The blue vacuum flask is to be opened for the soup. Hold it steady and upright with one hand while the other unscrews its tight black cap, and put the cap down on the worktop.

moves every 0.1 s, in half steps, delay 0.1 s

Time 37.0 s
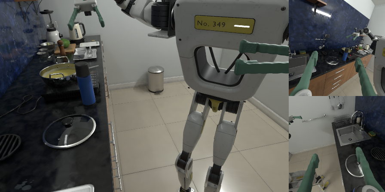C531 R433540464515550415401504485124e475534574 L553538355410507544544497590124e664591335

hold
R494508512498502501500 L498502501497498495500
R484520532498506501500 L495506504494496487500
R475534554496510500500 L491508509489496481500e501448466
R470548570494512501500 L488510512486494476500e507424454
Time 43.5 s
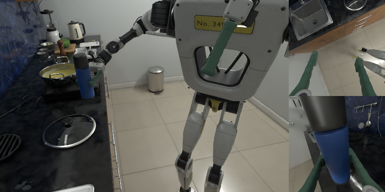C531 R412618478473526407404500528071e497560578 L540551365468594491541523588124e627476334

R540456423500480500500e470482499 L502498499486540498500
R545452414500478500500e462482494 L501500497488544497500
R548454410500476500500e456486492 L501502497481558493500e506494504
R550458411500476500500e455490490 L501502497474574492500
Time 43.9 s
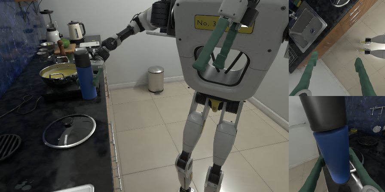C531 R420609462486526405401500515071e492557578 L540551365467594492566529569124e630473336

R554460414498476501500e454496487 L499496503471582494500
R560468418498476501500e449496482 L501500502471582494500
R564474416498476501500e445500478 L500500500472582493500
R566482417500476500500e441502475 L502500499472578493500
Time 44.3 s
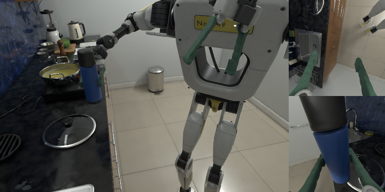C531 R435601441506526404400500494071e478556573 L540551365467594491594533503124e631471338

R571488417500476500500e436500469 L501500497478564495500
R575494421500478500500e434498465 L498502501485546496500
R577500425500478500500e431498458 L490504507493524495500
R574504429500478500500e427496451 L483508510498508492500
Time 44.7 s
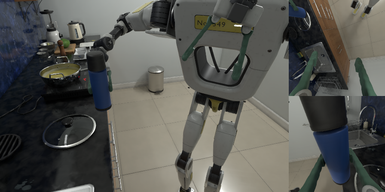C531 R452600423522526406403500477071e463556564 L540551365468594492590528465124e630470339

R563508443499480498500e434494452 L479512512503500492500
R550508456500484500500e442480457 L477508511501500493500
R546510462500486500500e427448446 L479512512501500493500
R550510460500486500500e412428425 L478508515501500493500
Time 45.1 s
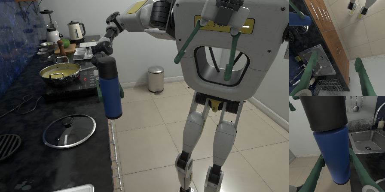C531 R464602412535526410407500464071e448550552 L535553368474596493591522465124e621469342

R558518459500486500500e413436407 L477512513503500492500
R561518455500484500500e424456399 L475512512503500492500
R566520453500482500500e433474388 L471512514502498490500
R574526451500480500500e442494384 L468514517504498489500
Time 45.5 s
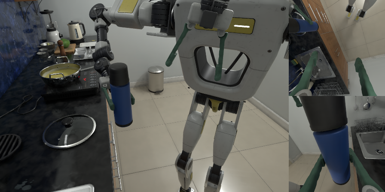C531 R478606402546526415412500452071e431539529 L529556371481598495593516466124e611469346

R579530448500480500500e456520386 L466516521504500489500
R584528444500478500500e468534391 L466516521503502488500
R586522443500476500500e478542400 L465518519503500488500
R585516441501476502500e488546406 L463518520504500489500e438518528
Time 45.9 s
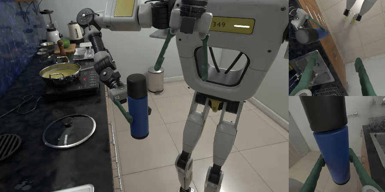C531 R497612390560525424421500438071e423545504 L521559375490600498594508466124e597470352

R579510444501480502500 L465516519502500490500e441518530
R569504449500484500500 L469512519502500490500e449512536
R554500460500486500500 L477512516503500492500
R537498471499488503500 L481510511502500495500
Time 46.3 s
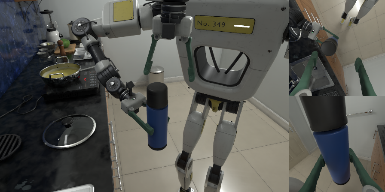C531 R513614380570525433431501428071e423552485 L514563379498600500594502466124e586474359

R523496482 L490504507500500496500
R508498494500498500500 L495502504
R500498500
hold
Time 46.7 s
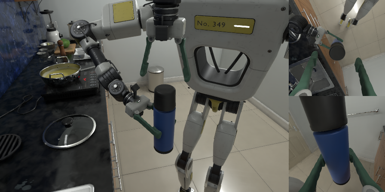C531 R516614377572526435433500426071e423552481 L512563380501600500594500466124e583474362

hold
L502522499500502500494
L502546499500504500485
L502562499500504500500e487540469
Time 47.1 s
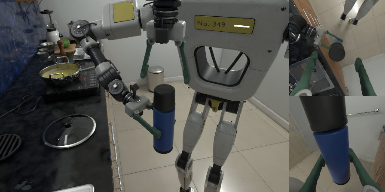C531 R516614377572526435433500426071e423552481 L513567380501600500594499465124e583475361

L502566499501504502483e488546466
L502558499501504502500e489544472
L500544500498504501500e487536482
L501530502e491524491
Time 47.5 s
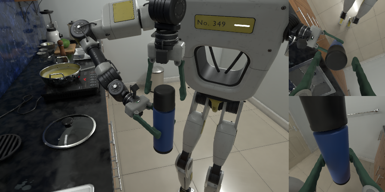C531 R515613377572526435433500426071e423552481 L513580379500600500592500462104e579486354

L502524504500502500500e491524486
L498504501e498510492
L502506499500500500497
L501500497500500500497
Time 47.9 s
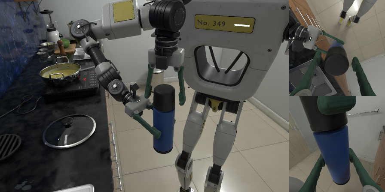C531 R516614377572526435433500426071e423552481 L513584380500600500592500461104e578489352

L500498500500500500460
L501500502500500500460
L501500502500500500460
L500500500500500500460
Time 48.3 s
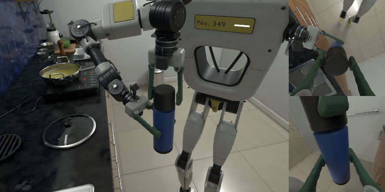C531 R516614377572526435433500426071e423552481 L513584380500600500592500461073e579489352

L499500498500500500490
L500500500500500500490
L500500500500500500490
hold
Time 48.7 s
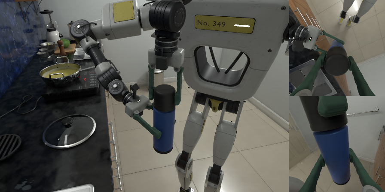C531 R516614377572526435433500426071e423552481 L513584380500600500592500461072e579489352

hold
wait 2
L500500500500486500500
L500498500500472500500e500496500
R499498498498506501500 L499498498500450500500
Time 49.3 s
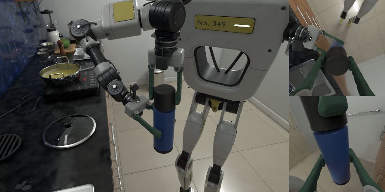C531 R516614378574526438436500423071e423551480 L513584380500600500594500467072e579489352

R499498498498512501500 L501500497500430500500e501500497
L500500500500412500500
L500498500500402500500
R498500501500506500500 L501500502500400500500
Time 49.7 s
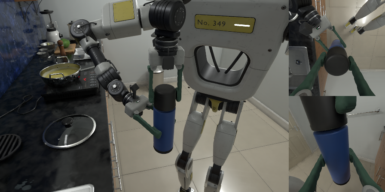C531 R516614377572526435433500426071e423551481 L513583380500600500599500517072e579490352

L500500500500402500500
L500500500500408500500e497512495
L502500499499414498500e498494505
R501498502 L501498502499416498500
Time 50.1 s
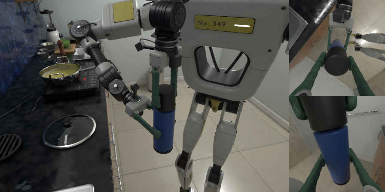C531 R516614377571526435432500427071e423553482 L513584379500600500556500583072e578493350

L501498502499416498500e496504502
L500500500500416500500e501496502
L502500499500414500500e501492502
L502496499499414498500
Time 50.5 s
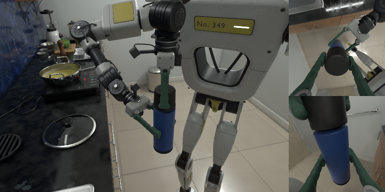C531 R515613377571526434432500427071e423552482 L513583379500600500495500600072e578492350

L503504501502416499500e499500498
L500498500500416500500
L500498500499416498500e495502503
R500502500500500500500 L501502502499416498500e496496506
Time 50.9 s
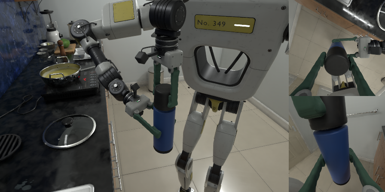C531 R516614377571526435432500426071e423552482 L513583380500600500436500577072e578494350

L500498500500416500500
L500496500500416500500e499504498
L501500502502416499500e498498501
R500498500500500500500 L501498502500416500500e500490504
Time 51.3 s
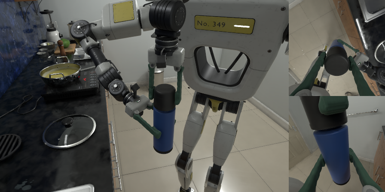C531 R516614377571526435432500426071e423552481 L513583380500600500405500531072e578494350

L501498502500416500500
L501500502502416499500e499502498
L500500500502416499500e499492503
L500498500500416500500
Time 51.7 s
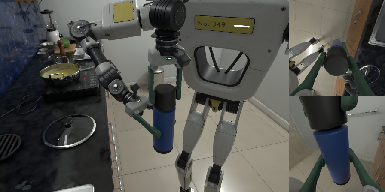C531 R516614377571526435433500426071e423552481 L513583380500600500408500460072e578493350

L500500500500416500500e500500500
L500500500502416499500e501494502
L500498500500414500500
L501498502500414500500e499502498
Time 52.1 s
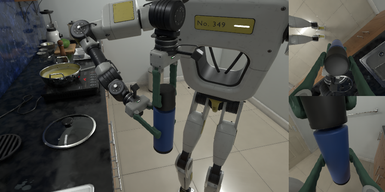C531 R516614377571526435433500426071e423552481 L513583380500600500451500413072e578493350

L500502500500416500500e502494504
L500500500500416500500
R500496500500498500500 L500498500500416500500
L500502500500422500500e501498502
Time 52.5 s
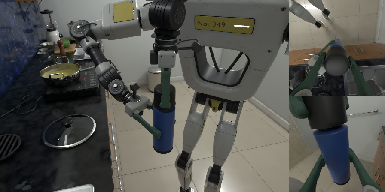C531 R516614377572526435433500426071e423552481 L513583380500600500513500401072e577494350

L500500500500436500500e505474511
L501498502500456500518e504474509
L501498502500480500500
hold
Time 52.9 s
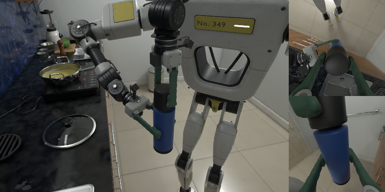C531 R516614377572526435433500426071e423552481 L513583380500600500545500411080e578490352

hold
hold
hold
hold
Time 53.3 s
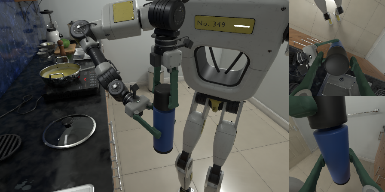C531 R516614377572526435433500426071e423552481 L513583380500600500545500411090e578490352

hold
L500500500500520500500e503484507
L500500500500544500500
L503500501500564500500e502494499
L501500502500576500500
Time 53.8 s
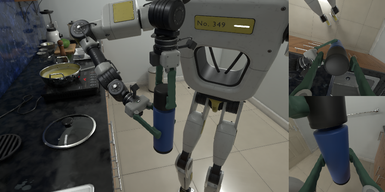C531 R516614377572526435433500426071e423552481 L513583380500600500517500401090e579488353

L499500498500582500500e499498498
L499498498500584500500e497504495
L500500500500582500500
L500500500500582500500e500496500
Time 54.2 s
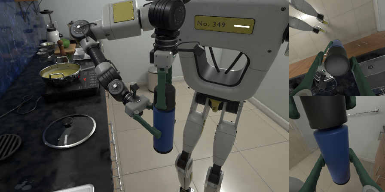C531 R516614377572526435433500426071e423552481 L513583380500600500463500407090e579488353

L501500502500584500500e498500496
L501500502500584500500
L500500500500582500500e499496498
L500500500500582500500e497506495
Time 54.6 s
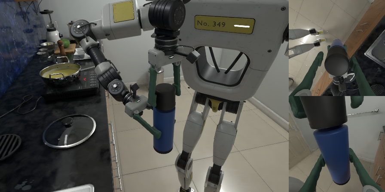C531 R516614377572526435433500426071e423552481 L513583380500600500411500455090e579488353

L500500500500582500500
L500500500500584500500e499496498
L500500500500584500500
L500498500500582500500e498502496
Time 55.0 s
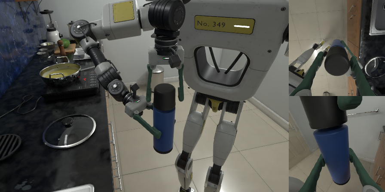C531 R516614377572526435433500426071e423552481 L513583380501600500401500517090e579488353

L501498502500582500500
L500500500501584502500e503504496
L500500500501584502500
L502502499500582500500e499502498
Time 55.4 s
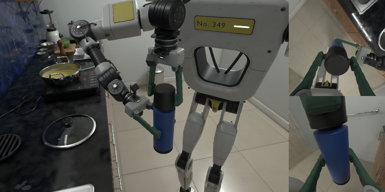C531 R516614377572526435433500426071e423552481 L513583380500600501431500572090e579488353

L500498500498582501500e498504496
L498500501500584500500
L502502499500584500500e501502502
L500496500500582500500e499498498
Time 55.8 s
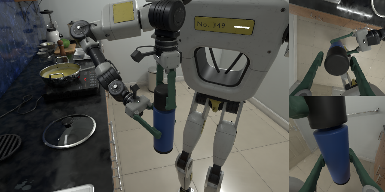C531 R516614377572526435433500426071e423552481 L513583379500600500488500599090e579488353

L501500502500582500500
L500500500500582500500e499498503
L501502502500584500500e497508495
L500500500500584500500
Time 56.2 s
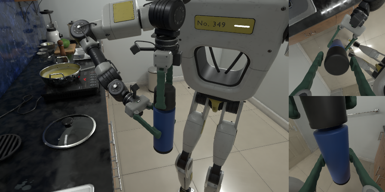C531 R516614377572526435433500426071e423552481 L513583380500600500542500591090e579488353

L499500498500574500500e500498500
L500500500500560500500e498504496
L501500502507538505500
L499498503520516513500
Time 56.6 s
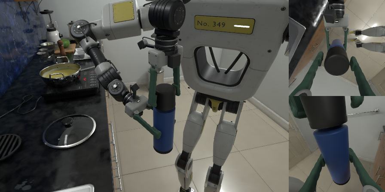C531 R516614377572526435433500426071e423552481 L513583380499600502582500557090e580489351

L499500503527502518500
L498500501529498519500
L499498503531500518500
L498498505531500518500
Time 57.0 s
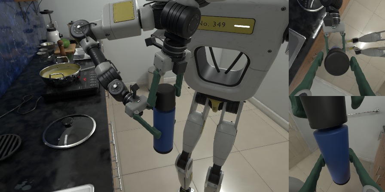C531 R516614377572526435433500426071e423552481 L512583380485596523583500556090e592497336

L498498505529500519500
L497498504529500519500
L497498504529500519500
L497498504529500519500
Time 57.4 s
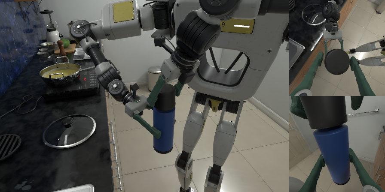C531 R516614377572526435433500426071e423552481 L512582381471586542583500556090e605510324

L499498503531500518500
L500496504531500518500
L497496504529500519500
L497496504529500519500
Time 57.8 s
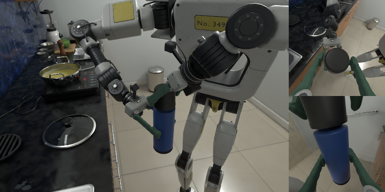C531 R516614377572526435433500426071e423552481 L511581382460570560583500556090e616525317

L499498503528500517500
L499498503528500517460
L498496501522502514460
L501498502512504507460
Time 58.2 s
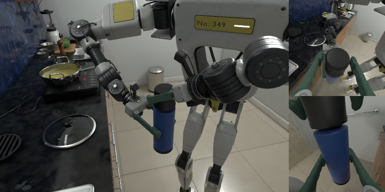C531 R516614377572526435433500426071e423552481 L511581382453552572583500555084e624538315

L500498500504504503460
L501500502500502500460
L501500502500500500490
L501502502500500500490
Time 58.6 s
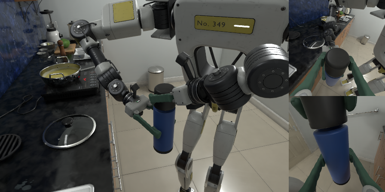C531 R516614377572526435433500426071e423552481 L511581383453550573584500554071e624539315

L500500500500500500490
L500500500
hold
hold
L500500500500484500500
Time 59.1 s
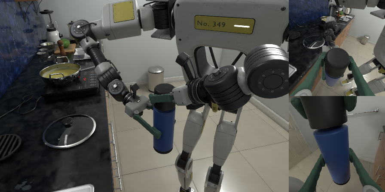C531 R516614377572526435433500426071e423552481 L511581382453550573584500554070e624539315

L499500498500468500500
L498500496500462500500
L498498496500462500500
L496500497500460500500
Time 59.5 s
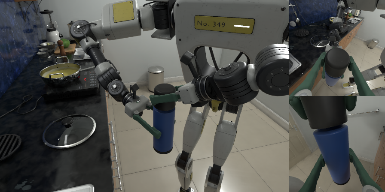C531 R516614377572526436434499425071e423552481 L510581382438550560570500572070e633544315

L496500497500460500500
R500498500502502499500 L498500496502462499500
R500498500 L497500495502462499500
L498500496500462500500
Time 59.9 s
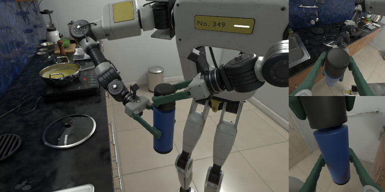C531 R516614377572526436433500425071e423552481 L510581381423550539545500589070e636546315

L498502496500462500500
L498502496499462498500
L498500496499466498500
L499492498500478500500
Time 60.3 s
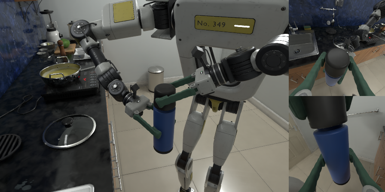C531 R516614377572526435433500426071e423552481 L510581380415550515518500598070e629544315

L500488500
L500488500
hold
hold
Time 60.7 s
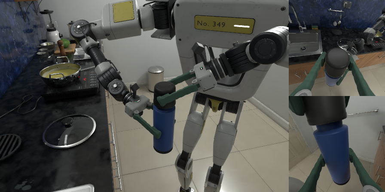C531 R516614377572526435433500426071e423552481 L509579380414550510511500599070e627541315

hold
L500482500e497472499
L502464499
L501452502
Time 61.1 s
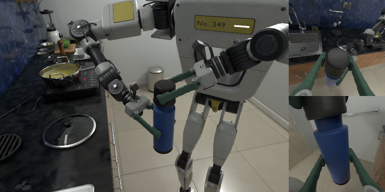C531 R516614377572526435433500426071e423552481 L509576380414550510511500599070e626539315

L501444502
L500446500
L500456500
L500476500
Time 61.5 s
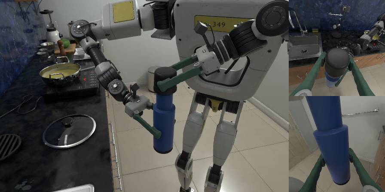C531 R516614377572526435433500426071e423552481 L510564380414550510511500599070e625525315

hold
hold
hold
R486498511500504500500
R467498525500508500500
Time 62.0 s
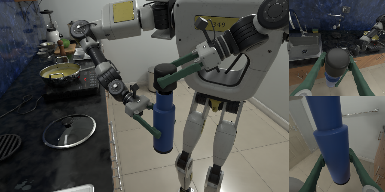C531 R515614377571526435433500426071e423552483 L510563380414550510511500599070e625524315

R450498540500512500500 L499498503
R437498548500516500500
R424492554498518501500
R418484560499520498500e516470606
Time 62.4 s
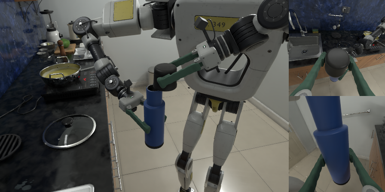C531 R503613386564526428425500434071e424549502 L509563380414550510511500599070e625524316

R415478559499522498500
R417472558500522500500 L502500499
R417470558500522500500
R414466557500522500500 L498502501
